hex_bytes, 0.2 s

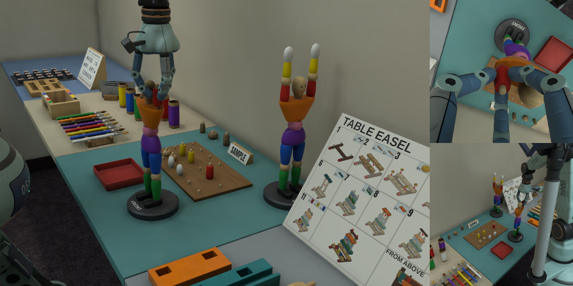R -119 277 915, -1 100 -1, -49 0 87, 17, tips 0 -16 147, 16 9 147, -14 8 148. Base. Camera 593, 1 40 92, 100 -2 0

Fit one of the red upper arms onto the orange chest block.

7FE7FF82F800800800FCA800800800800800800800800800800800800
